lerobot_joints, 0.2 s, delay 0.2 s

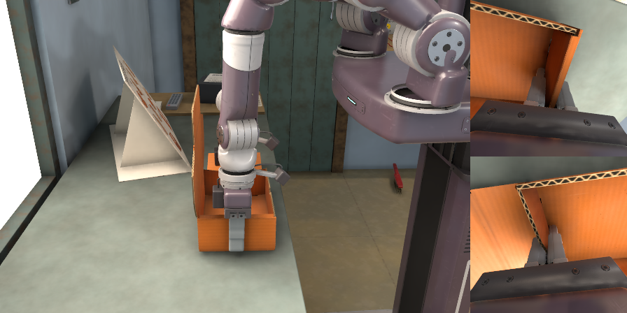R joints -29 60 12 99 7 8 21, 389 -3 15, 0 2 -100, -2 100 2, 6. L joints 0 49 26 102 107 -6 -109, 400 214 28, 3 10 -99, 2 99 10, 16. Torso joints 783. Base. Camera 448 990 574, -6 -90 -42, -100 6 -1
{"right_j1.pos": -28.9, "right_j2.pos": 60.1, "right_j3.pos": 12.1, "right_j4.pos": 99.1, "right_j5.pos": 6.6, "right_j6.pos": 8.3, "right_j7.pos": 21.4, "right_grip.pos": 7, "left_j1.pos": 0.4, "left_j2.pos": 49.2, "left_j3.pos": 25.7, "left_j4.pos": 101.6, "left_j5.pos": 107.1, "left_j6.pos": -6.1, "left_j7.pos": -109.0, "left_grip.pos": 17, "t1.pos": 783.1, "forward.pos": 0.0, "left.pos": 0.0, "turn_left.pos": 0.0}

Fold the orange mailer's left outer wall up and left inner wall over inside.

{"right_j1.pos": -29.3, "right_j2.pos": 61.8, "right_j3.pos": 11.4, "right_j4.pos": 98.3, "right_j5.pos": 1.5, "right_j6.pos": 9.0, "right_j7.pos": 26.8, "right_grip.pos": 0, "left_j1.pos": 1.1, "left_j2.pos": 44.8, "left_j3.pos": 33.6, "left_j4.pos": 96.4, "left_j5.pos": 131.3, "left_j6.pos": -8.1, "left_j7.pos": -133.6, "left_grip.pos": 0, "t1.pos": 782.4, "forward.pos": 0.0, "left.pos": -0.1, "turn_left.pos": 0.0}
